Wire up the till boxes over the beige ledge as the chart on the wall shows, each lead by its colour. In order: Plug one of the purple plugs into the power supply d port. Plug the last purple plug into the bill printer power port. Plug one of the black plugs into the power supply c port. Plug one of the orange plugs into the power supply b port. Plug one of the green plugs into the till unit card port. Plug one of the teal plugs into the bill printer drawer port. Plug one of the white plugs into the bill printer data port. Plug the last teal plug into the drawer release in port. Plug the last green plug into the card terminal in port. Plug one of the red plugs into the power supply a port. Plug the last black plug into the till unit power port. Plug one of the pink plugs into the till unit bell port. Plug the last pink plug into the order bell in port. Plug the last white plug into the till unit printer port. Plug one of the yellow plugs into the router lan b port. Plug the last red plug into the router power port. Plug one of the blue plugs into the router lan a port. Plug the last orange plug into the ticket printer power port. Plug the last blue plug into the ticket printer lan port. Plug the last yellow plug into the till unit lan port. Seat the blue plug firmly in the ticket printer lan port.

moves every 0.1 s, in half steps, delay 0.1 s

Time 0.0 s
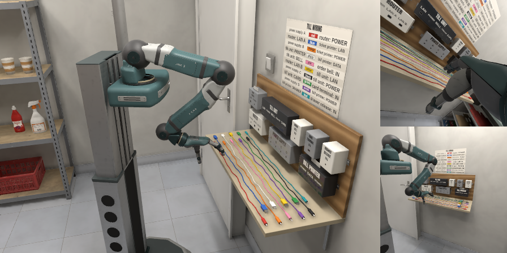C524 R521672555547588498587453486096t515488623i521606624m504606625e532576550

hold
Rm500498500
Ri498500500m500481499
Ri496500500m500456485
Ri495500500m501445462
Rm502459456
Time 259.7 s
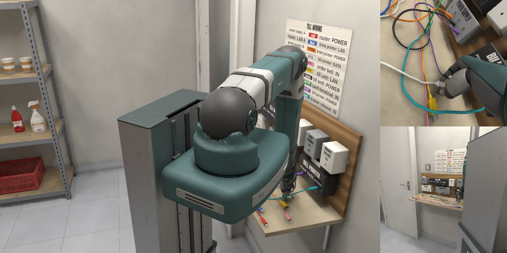C524 R592688503505600497552500586008t515530624i515561625m507543568e570548467

hold
R500500500500500500500
hold
hold
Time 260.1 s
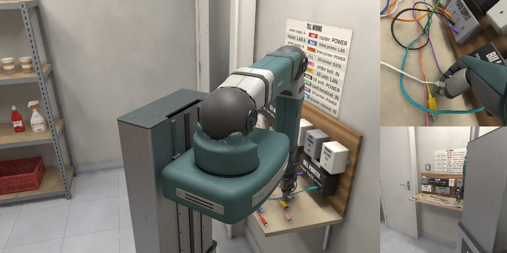C524 R592688503505600497552500586008t515530624i516561625m507543568e570548467

hold
hold
Ri500498500
Rt501501500i500501500m500500502
R497502499t501498500i500504500m499501504
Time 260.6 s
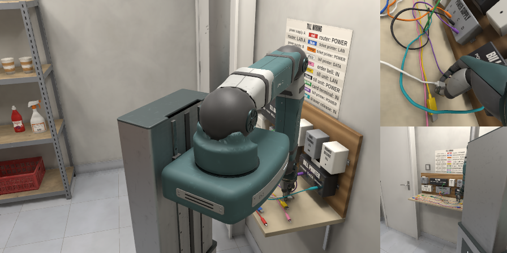C524 R592688503505600497552500586008t515530624i515561625m507543568e570548467

Rt500497500i499505500
Rm500500503
Rt500497501i500502501m500500503
Rm500500503
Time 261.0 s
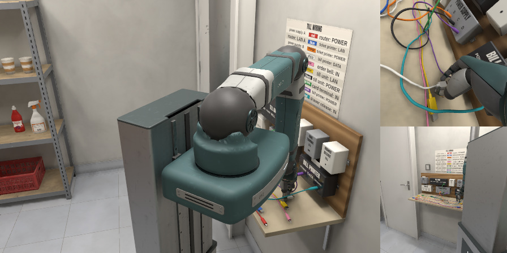C524 R592688502505600497552500585012t515528624i515566625m506544573e570548467

Rm500500503
R498502501499496498500t500498500i500501500
R496502502498486490500
R496502502496476482500
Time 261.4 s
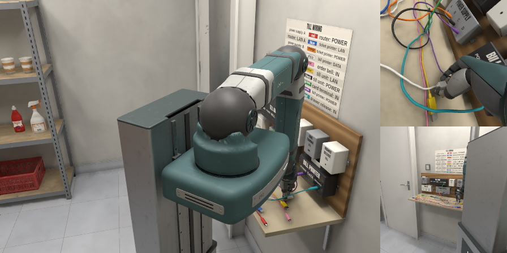C524 R592688502507600497550499587013t516527625i515567626m506543576e570548467

R496502502496472480500
R496502502493472479500m500500499
R496504502495474478500
R496504500495474478500
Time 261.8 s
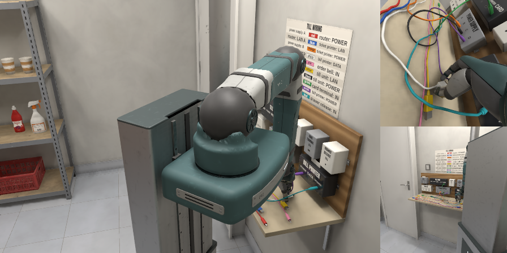C524 R592687503522598496532497595015t516526624i515567626m506544576e569549467

R495504498495474478500t499500500m500500499
R496506500494474476500
R497506499494474476500t499500500
R497506499494474476500
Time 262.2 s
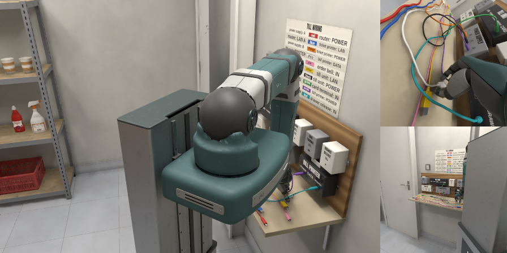C524 R592688502539592498512497599014t515526624i515567626m506544574e568551469

R496504502494474476500
R496504502496480480500
R498502501498488490500
R497502499498496496500
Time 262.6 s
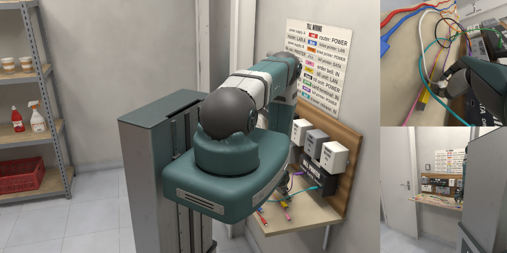C524 R592688503551586501498500600014t514526624i515567625m506544574e567553469

Rt501500500
hold
Rt501501500i500499500
R501500502491496500500t501504499i501496499m500500499
R503498503482490499500t501509498i501491498m500500497
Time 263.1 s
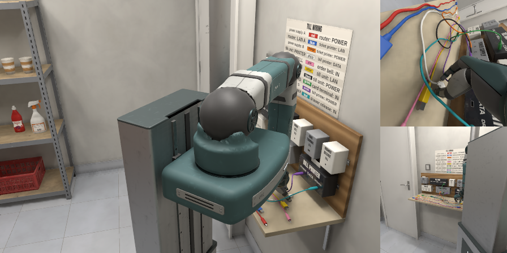C524 R592688503551586501498500600014t514526624i515567625m506544574e567553469

R503498503478486499500t500500501i500499500m500499500
R503498503476484500500i499503501m500500501
R503498503480486500500t500496501
R503500503489492500500i499505501
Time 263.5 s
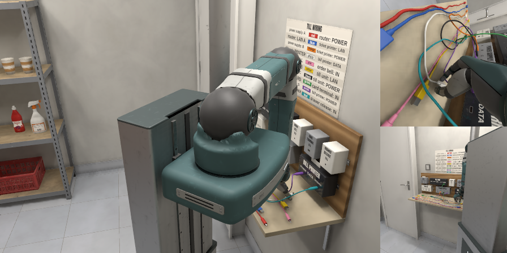C524 R593687503552585493487516598011t515528625i515564625m506543574e566548469

hold
Ri500505501
R500500500i500505501
Ri500506501
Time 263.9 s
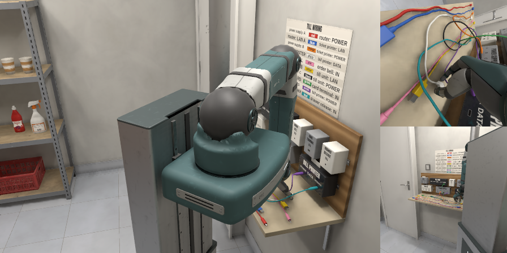C524 R593687503552585491485519597012t515527625i515564625m506544574e566548469

hold
hold
hold
Rt500506500i500498501
Ri500496500
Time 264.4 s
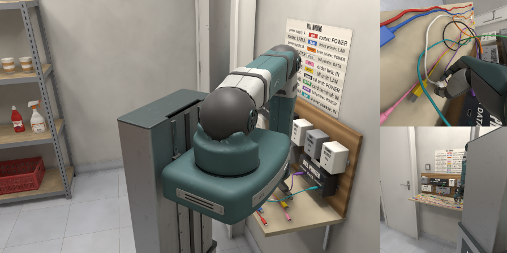C524 R593687503552585491485519597013t515527624i515566625m506544574e566548469

Ri500495500
Rt500500499i500495500
Rt501505499i501494499m500500499
Rt500506499i501494498m500500497
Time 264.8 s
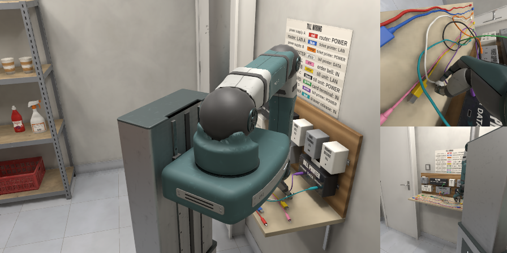C524 R593687503552585491485519597008t515530625i515563626m506544574e566548469

hold
Rm500500497
Rm500500497
Rm500500497
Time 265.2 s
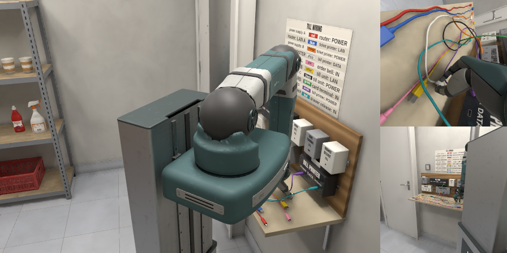C524 R593687503552585491485519597006t515531625i515561625m506544571e566548469

hold
hold
R500502500502500499500
R499504498509496491500
R500506496517494484500
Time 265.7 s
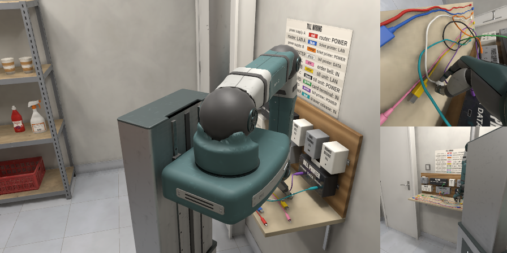C524 R593687503552585492485519597006t515531625i515561625m507544569e566548469

R500508496522494480500
R498508496521494478500
R498510496521494478500
R498510496520492476500
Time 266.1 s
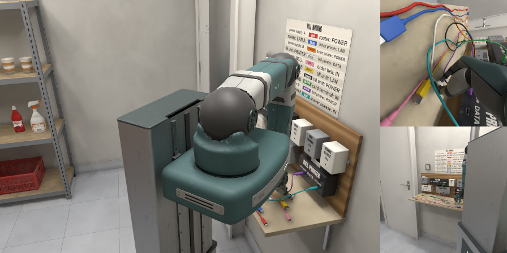C524 R593688503563577505482508598006t514531625i516561625m507544569e566554470

R498508495515490476500
R498506496509490476500
R499504498503492483500
hold
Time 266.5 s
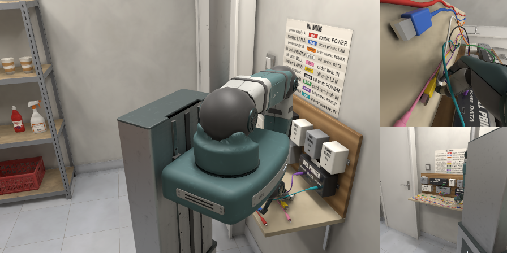C524 R593689503575563519476500597006t514532625i516561625m507544569e566564470

R500502500
hold
Rt501507498i501494499
Rt502516495i502486496
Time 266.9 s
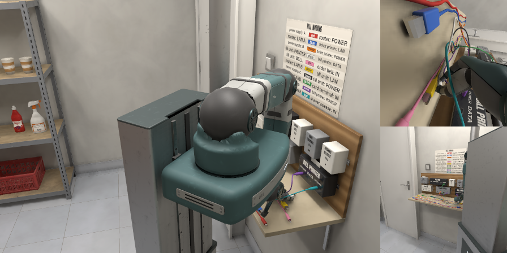C524 R593689503576562520475500597005t514532625i516561625m507544569e566565470

Rt502520493i503482493m500500498
Rt503520493i504480493
Rt503520493i504480492m500500498
Rt503521492i504479491m500500498
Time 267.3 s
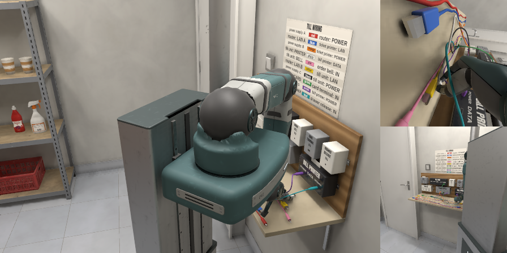C524 R594688503576561520475500597003t515534624i517560625m507544567e566565470

Rt503522491i503478490
Rt503523491i502477490
Rt503524491m500501499
Rt506524490i496478490
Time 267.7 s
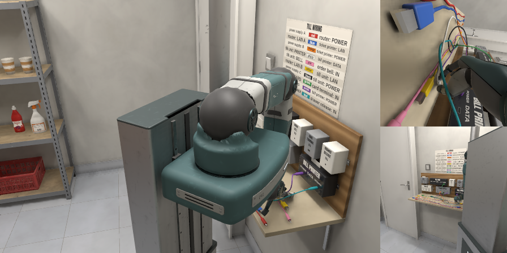C524 R593688503577561520475500597002t511535624i519559625m507544565e566564470

R503502501500500500500t506524491m500501498
Rt505527489i505474488
Rt505528488i503473487
hold
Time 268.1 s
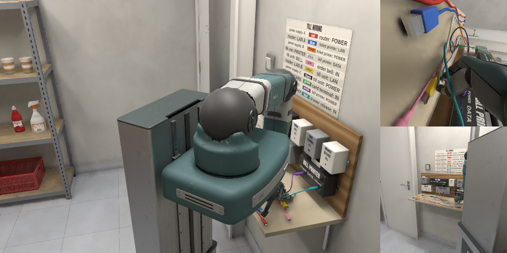C524 R594688503577561520475500597003t513535624i517559625m507545563e566565470

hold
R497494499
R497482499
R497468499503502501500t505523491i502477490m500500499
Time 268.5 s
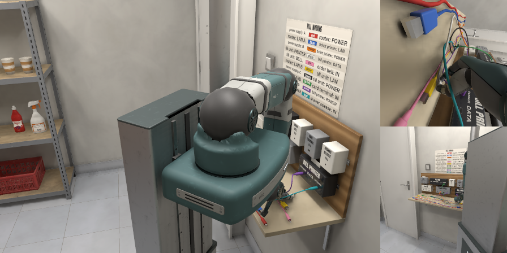C524 R593687503576561520475500597002t512535624i518559625m507545563e566564470

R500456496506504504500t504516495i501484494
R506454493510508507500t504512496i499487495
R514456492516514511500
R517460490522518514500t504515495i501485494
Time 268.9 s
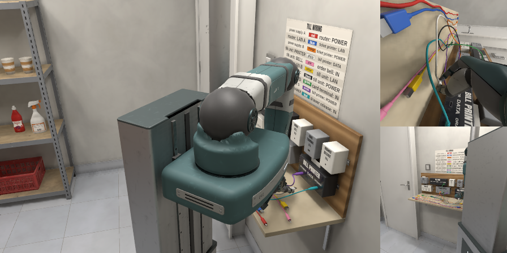C524 R594679502575563520479494598003t513534624i517559625m507545562e566557470

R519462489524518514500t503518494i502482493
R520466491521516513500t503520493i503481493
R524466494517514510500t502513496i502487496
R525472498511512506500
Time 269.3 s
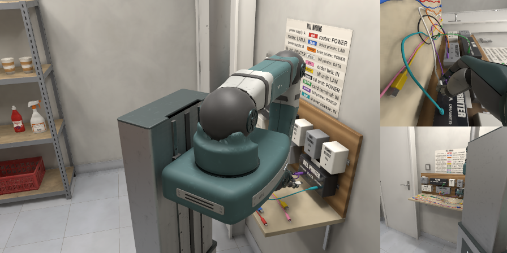C524 R598670500570568521495475597003t514534624i517559625m507545562e570550467

R522482501505506502500
R515492500
R506496499500502500500
hold
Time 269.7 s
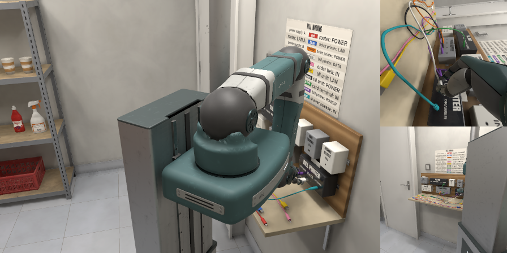C524 R602667500570568520498473596003t514534624i516559626m507545562e571548466

R500500500
hold
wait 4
R499504503489496496500
R500508504478490495500
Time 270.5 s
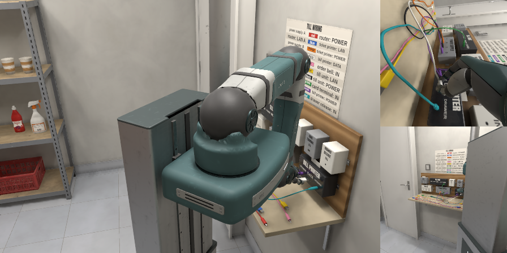C524 R602667500570568520498473596003t514534624i516559626m507545562e572548466

R502510504473488492500
R502508504473488494500t503515496i502485495
R503506503479490496500t503513496i502487495
R506504504488494497500
